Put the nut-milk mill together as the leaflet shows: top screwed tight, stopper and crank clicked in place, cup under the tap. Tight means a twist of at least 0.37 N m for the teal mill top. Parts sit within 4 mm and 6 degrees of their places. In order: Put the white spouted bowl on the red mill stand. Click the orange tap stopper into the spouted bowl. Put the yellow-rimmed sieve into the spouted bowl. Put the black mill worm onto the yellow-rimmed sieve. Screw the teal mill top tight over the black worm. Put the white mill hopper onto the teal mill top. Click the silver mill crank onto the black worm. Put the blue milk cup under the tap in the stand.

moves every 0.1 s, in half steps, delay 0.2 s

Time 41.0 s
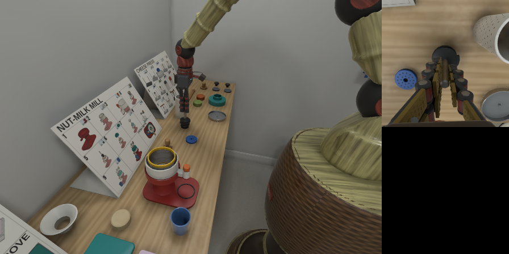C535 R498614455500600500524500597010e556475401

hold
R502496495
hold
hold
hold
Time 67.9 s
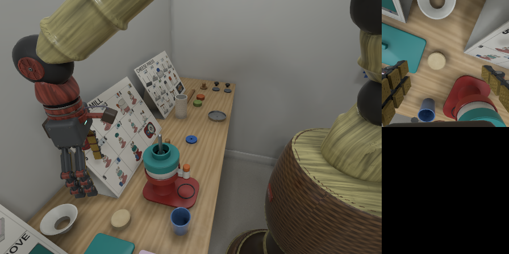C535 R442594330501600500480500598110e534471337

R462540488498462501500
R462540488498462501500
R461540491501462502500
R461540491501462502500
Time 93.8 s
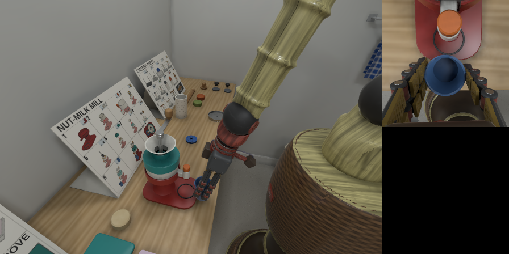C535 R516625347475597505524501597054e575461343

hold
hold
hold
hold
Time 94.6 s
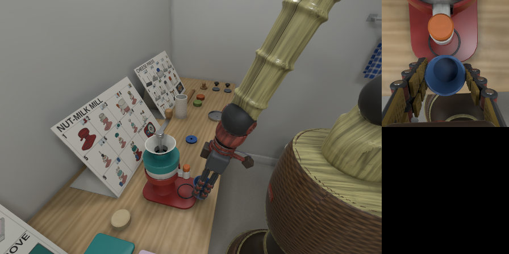C535 R516625348475597507525500597054e576463344

R489496506
R473496510
R457498514
R453500514
R456498512
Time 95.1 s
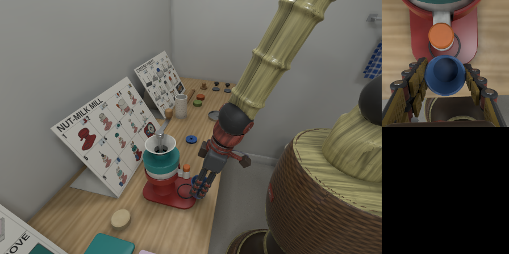C535 R513625349475597506525500597054e573463344

R466498509
R483504507
R497510504
R504510503
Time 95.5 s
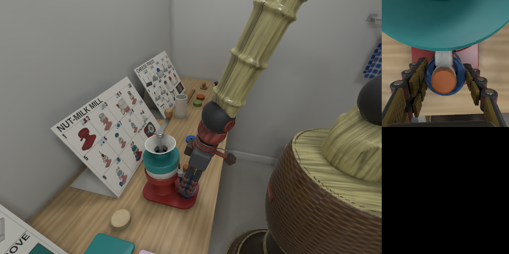C535 R504626351475597507525500597054e564463345

hold
hold
R501500502499500498519
hold
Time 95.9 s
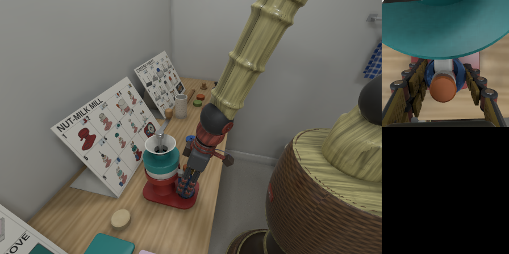C535 R503627351475597506525500597054e563465346

hold
hold
hold
R504496500
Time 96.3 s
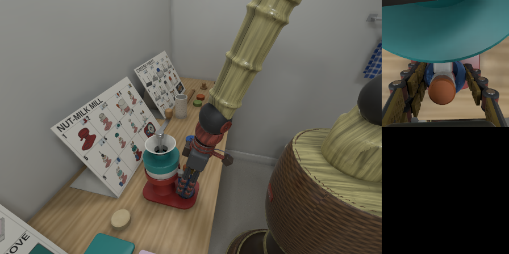C535 R503628352476597506525501597060e561464346

hold
hold
hold
hold
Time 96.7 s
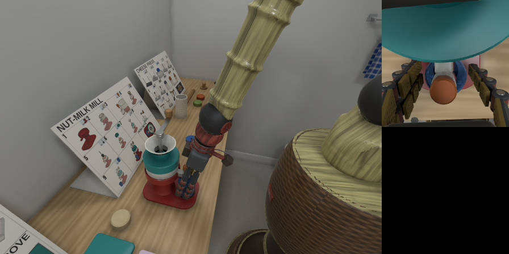C535 R503627351475597506524500597073e562464346

hold
R505496502
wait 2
R503498501
hold
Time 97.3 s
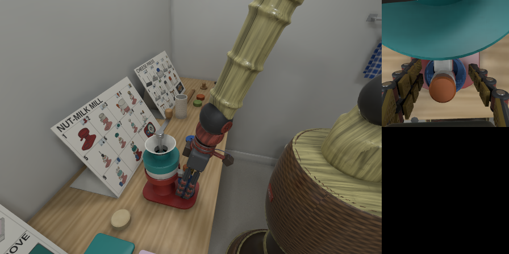C535 R503627351475597506525500597073e562464346

R504496500
R519492497
R538488491
R559482487501500502500
R569474486
R567456485
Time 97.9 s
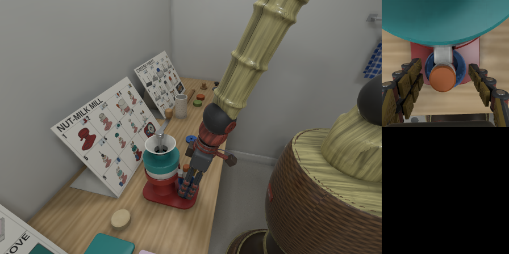C535 R507627350476597506525500597073e566464345

R554436487
R538422491
R528418494
R520432496
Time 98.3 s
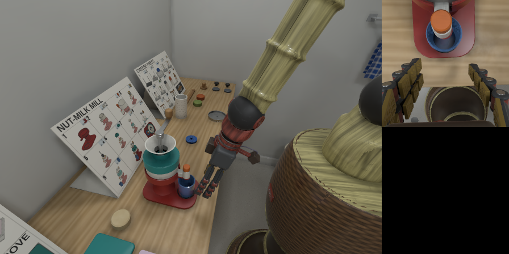C535 R519618347474596507525500597073e582457343

R514452497
R509476500
R504490500
hold
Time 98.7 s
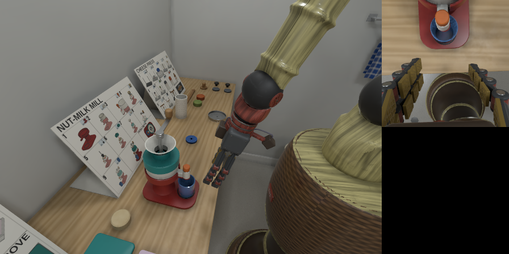C535 R524605346474596506525500597073e589445343

hold
hold
hold
hold
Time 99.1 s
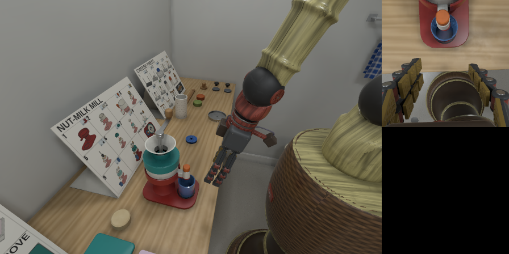C535 R524604346475597506525500597074e589444343

hold
hold
hold
hold
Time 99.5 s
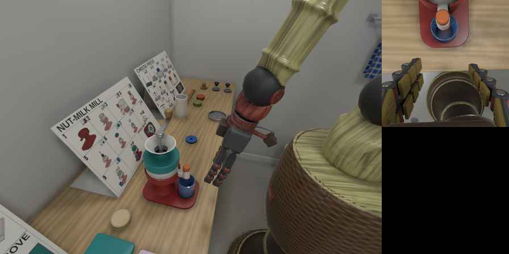C535 R524604346475597506525500597073e589443343

hold
hold
hold
hold
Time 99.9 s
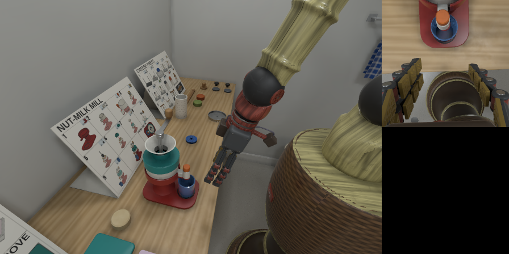C535 R524604346475597506525500597073e589443343

done
